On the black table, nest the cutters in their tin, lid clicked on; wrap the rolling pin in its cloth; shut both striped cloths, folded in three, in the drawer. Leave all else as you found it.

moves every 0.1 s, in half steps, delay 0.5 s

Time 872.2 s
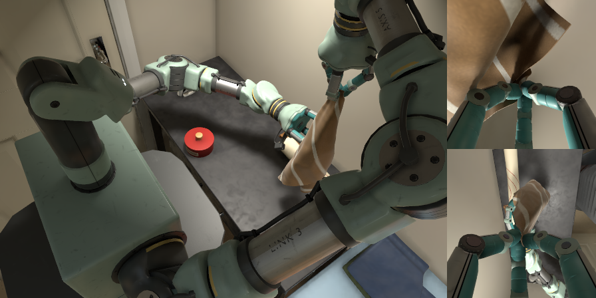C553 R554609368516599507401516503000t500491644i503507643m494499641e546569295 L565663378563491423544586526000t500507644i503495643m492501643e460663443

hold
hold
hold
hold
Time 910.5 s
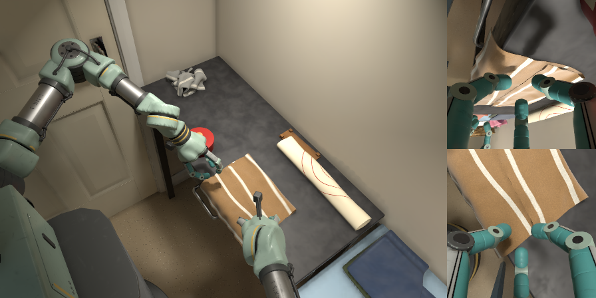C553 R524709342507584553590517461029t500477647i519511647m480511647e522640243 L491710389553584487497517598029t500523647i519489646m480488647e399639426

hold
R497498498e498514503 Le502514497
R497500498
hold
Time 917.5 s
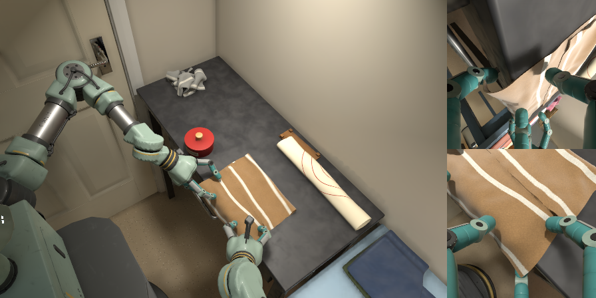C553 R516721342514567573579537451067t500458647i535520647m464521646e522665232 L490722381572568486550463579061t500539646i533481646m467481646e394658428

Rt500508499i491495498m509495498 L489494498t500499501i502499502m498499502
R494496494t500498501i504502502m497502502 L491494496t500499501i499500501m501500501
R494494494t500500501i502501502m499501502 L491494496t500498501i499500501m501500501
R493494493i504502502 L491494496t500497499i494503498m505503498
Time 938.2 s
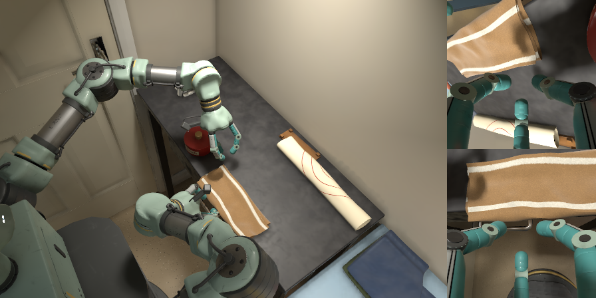C553 R484715360545576547513546412042t500471647i525515647m475515647e504635293 L501703401525589461443546568030t500523647i519489647m480489647e415648418

R501564524501502488500
R500552519501502491500
R500538514502502494500
hold
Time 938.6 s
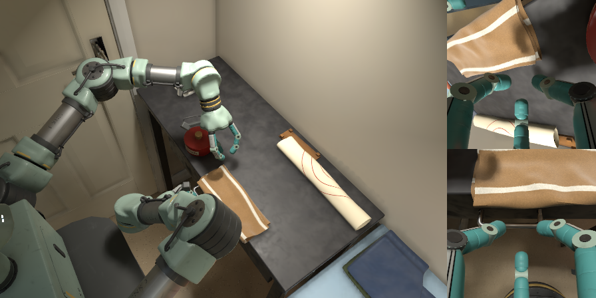C553 R478723365556570545520541411043t500470647i525515647m474515647e491638311 L501702401526589461443546568030t500523647i519489647m480489647e415648418

hold
hold
hold
hold
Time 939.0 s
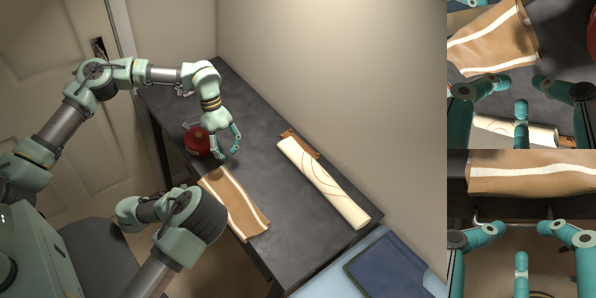C553 R478733369561566543522539410043t500470647i525515647m474515647e485647320 L501703401525589461443546568030t500523647i519489647m480489647e415648418

hold
R499498497
hold
R501498496
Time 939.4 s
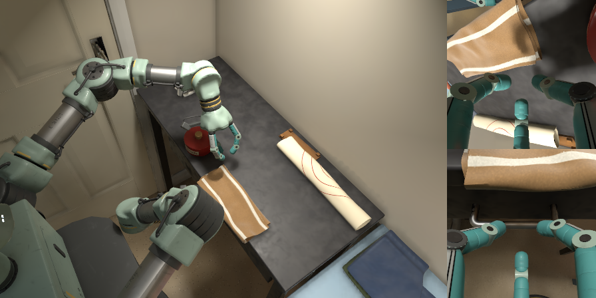C553 R478737371563565543522539410043t500470647i525515647m474515647e484649321 L501703401526589461443546568030t500523647i519489647m480489647e415648418

hold
hold
R499498497
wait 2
R503502502
R508506506
R516512513
R521518516
R524520518
R524522518
R523520515
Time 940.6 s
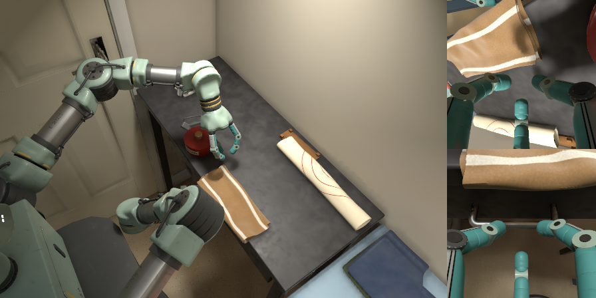C553 R479738371563565543522539410043t500470647i525515647m474515647e484649321 L501703401526589461443546568030t500523647i519489647m480489647e415648418

R520520513
R519518510
R518518509i499499500
R513514506t500504499i494497498m505497499
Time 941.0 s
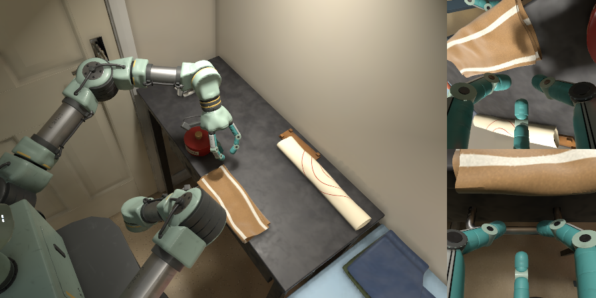C553 R481740373563565543522539410043t500470647i525515647m474515647e485652321 L501703401526589461443546568030t500523647i519489647m480489647e415648418

R509508504t500502500i499499500m502499500
Rt500504499i494497498m505497498
Rt500500501i502501500m499501500
hold
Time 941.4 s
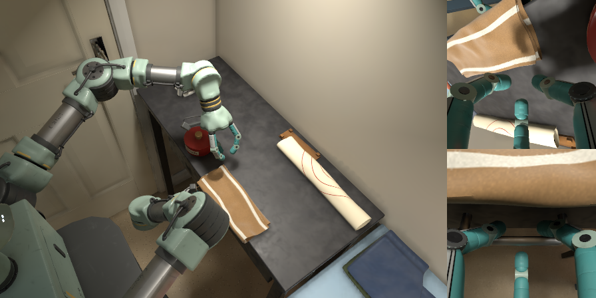C553 R484743376563565543522539410043t500470647i525515647m474515647e487656321 L501703401526589461443546568030t500523647i519489647m480489647e415648418

Rt500499500i501501501m498501501
R498498499t500504499i494497499m505497499
Rt500502500i498499501m502499501
R498500496t500506498i495497498m506497498
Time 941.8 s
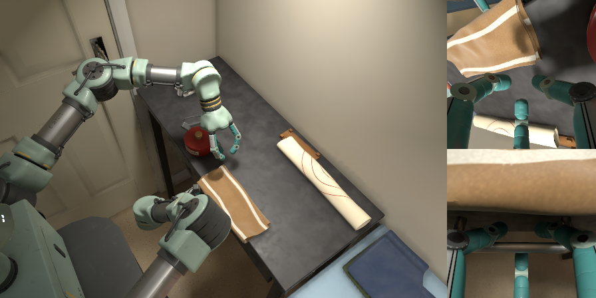C553 R486746377563565543522538410037t500473646i523513646m477513646e488658321 L501703401526589461443546568030t500523647i519489647m480489647e415648418

Rt500502501i500500501m501499501
Rt500504499i494496498m506496498
Rt500499501i501500501m499500501
hold
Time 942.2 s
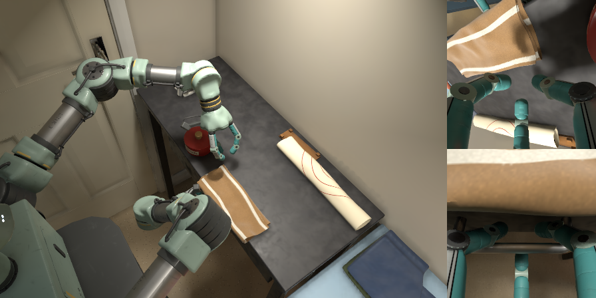C553 R487746377563565543522539410036t500474646i522513646m477513646e488658321 L501703401526589461443546568030t500523647i519489647m480489647e415648418

Rt500501500i501500501m500500501
R497498498t500504498i495497498m505497498
Rt500511495i486492493m514492493
Rt500517492i479488488m520488488
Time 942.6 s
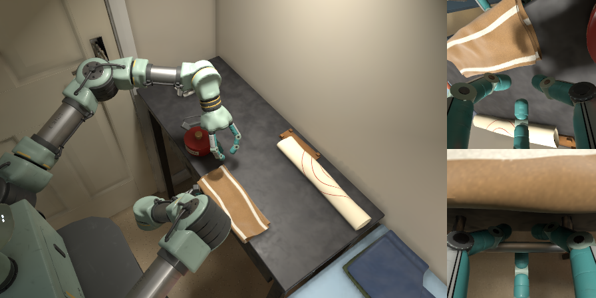C553 R486746377563565543522539410027t500478646i518511646m482511646e488658321 L501703401526589461443546568030t500523647i519489647m480489647e415648418

Rt500512495i486493492m513493493
Rt500509496i489495494m509495495
R498498496t500507498i490496495m510495495
R498498496t500509496i488494493m513494493
Rt500515492i481491486m519490486
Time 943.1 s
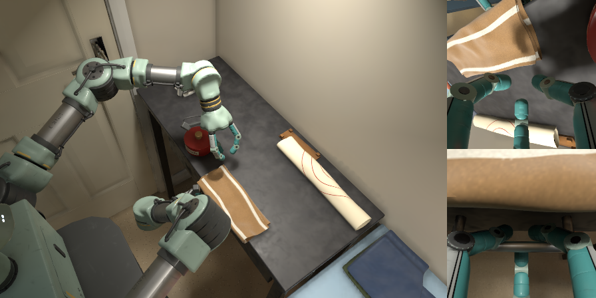C553 R486746377563565543522539410018t500481645i514507644m487508644e488658321 L501703401526589461443546568030t500523647i519489647m480489647e415648418

Rt500516491i480490485m520490485
Ri479490485m520490485
Rt500496505i504504506m496504506
hold
R498500496t500498503i502503504m498503504
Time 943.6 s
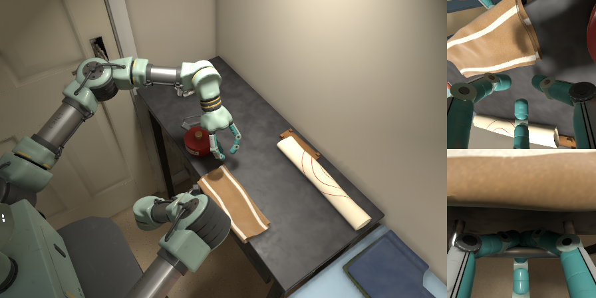C553 R486747377563565543522539410000t500491642i505501640m495502641e488658321 L501703401526589461443546568030t500523647i519489647m480489647e415648418

Rt500498501i498500502m502499502
hold
Ri496498500m504497500
Rt500508496i491495494m509495494
Rt500518491i480489485m520489485
Rt500520488i476488480m523488480
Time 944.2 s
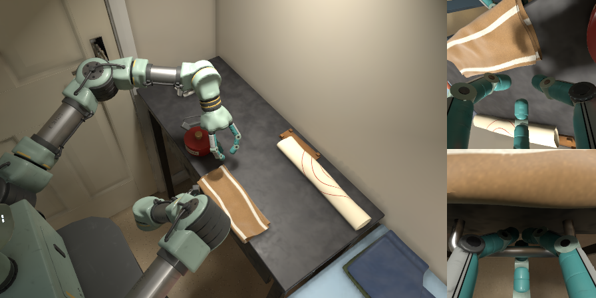C553 R486747377563565543522539410005t500488647i508505646m492505646e488658321 L501702401526589461443546568030t500523647i519489647m480489647e415648418

Rt500520488i475488479m525487479
Rt500522486i473486476m527486476
Rt500522485i472486475m528486475
Rt500523485i471486475
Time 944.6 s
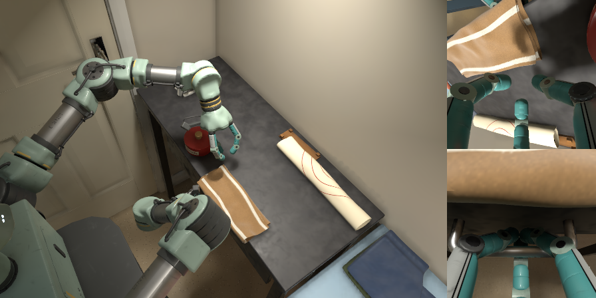C553 R486747377563565543522539410000t500489646i506502646m494502646e488658321 L501703401526589461443546568030t500523647i519489647m480489647e415648418

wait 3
B499500500
B497500500
B495500500
B493500500
B492500500
B491500500
B490500500
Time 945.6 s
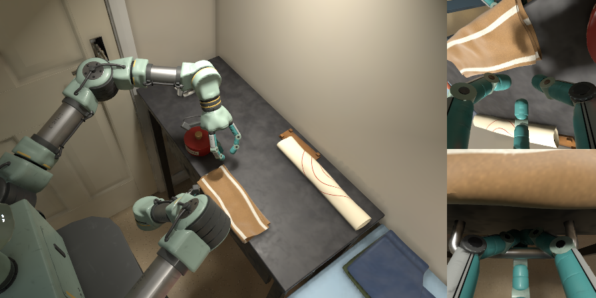C553 R486747377563565543522539410000t500492645i505501645m495501645e487658321 L501703401525589461443546568030t500523647i519489647m480489647e415648417

B490500500
B489500500
B489499500
B489499500
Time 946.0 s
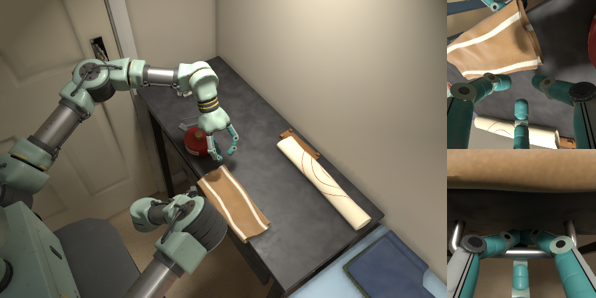C553 R484747376563565543522539410000t500492645i505501645m495501645e485658320 L499703399526589461443546568030t500523647i519489647m480489647e413648416

B490500500
B491500500
B492500500
B493500500
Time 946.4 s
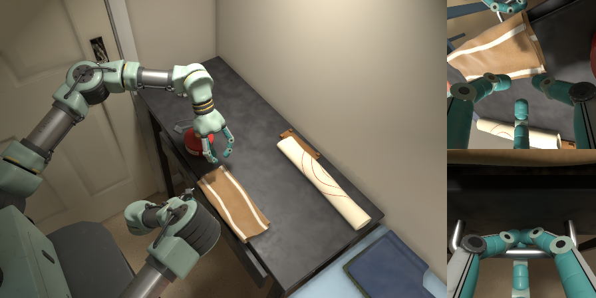C553 R481747374563565543522539410000t500492645i505501645m495501645e482658317 L496702397526589461443546568030t500523647i519489647m480489647e409648414

B494500500
B496500500
B497500500
hold
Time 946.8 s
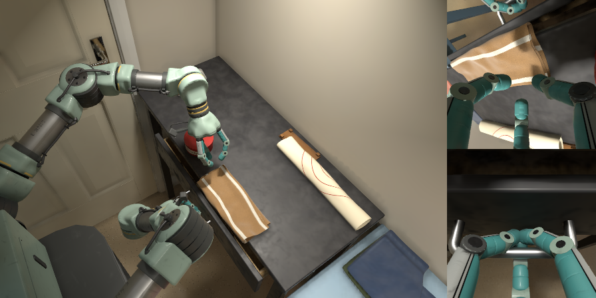C553 R477747371563565543522539410000t500492645i505501645m495501645e479658315 L492702394526589461443546568030t500523647i519489647m480489647e406648411

B498500500
B496500500
B493500500
B491500500
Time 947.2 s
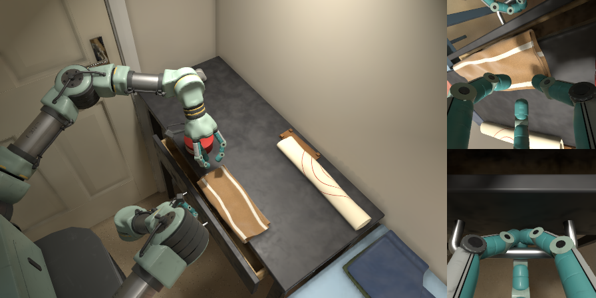C553 R475747370563565543522539410000t500492645i505501645m495501645e477658314 L490703393526589461443546568030t500523647i519489647m480489647e404648410

B490500500
B491500500
B492500500
B493500500
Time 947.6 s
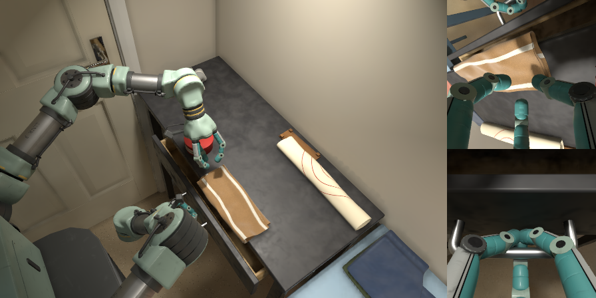C553 R474747369563565543522539410000t500492645i505501645m495501645e476658313 L489703393525589461443546568030t500523647i519489647m480489647e403648409

hold
hold
hold
hold
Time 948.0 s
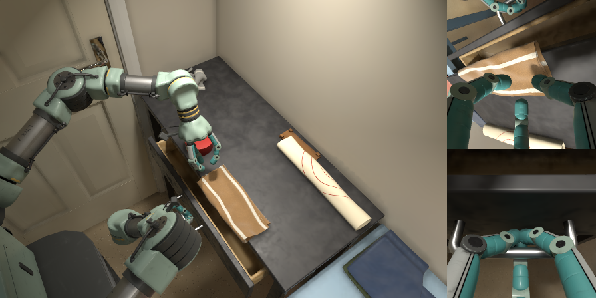C553 R471747367563565543522539410000t500492645i505501645m495501645e473658311 L486702390526589461443546568030t500523647i519489647m480489647e400648407

hold
hold
hold
hold
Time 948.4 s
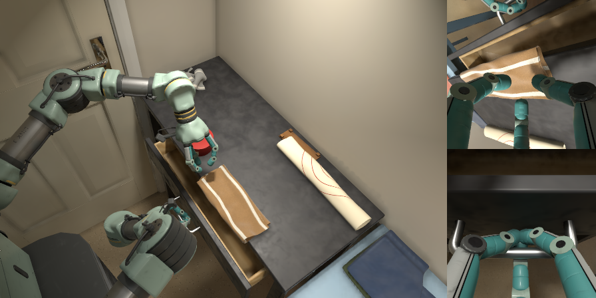C553 R469747366563565543522539410000t500492645i505501645m495501645e471658310 L484702389526589461443546568030t500523647i519489647m480489647e399648406

R496498495499500502500
R491496492497500505500
R481496485494500508500
R473498480491500513500
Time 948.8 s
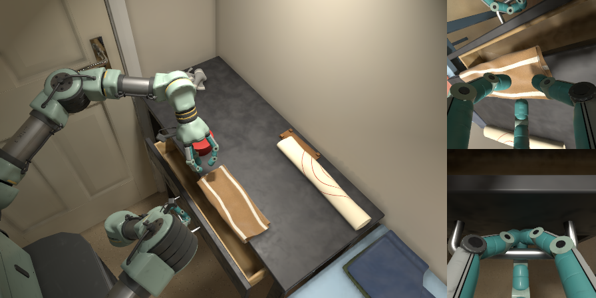C553 R470747366563565543522539410000t500492645i505501645m495501645e471658310 L484703389525589461443546568030t500523647i519489647m480489647e399648406

R464498474489500517500
R459498471488498518500
R456498469487498520500
R456498469487498520500
R456498469488500518500
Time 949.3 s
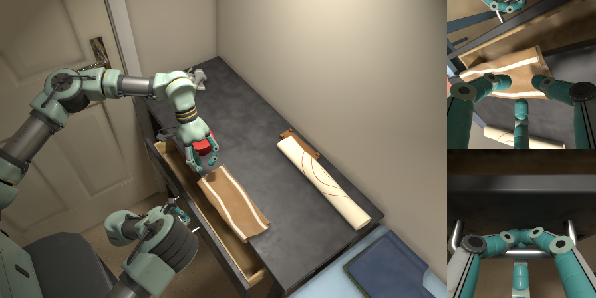C553 R469747365562566542521538410000t500492645i505501645m495501645e472658309 L484703390526589461443546568030t500523647i519489647m480489647e399648406

R456498469488500518500
R456500469489500517500
R456500469489500517500
R459500468487500516500
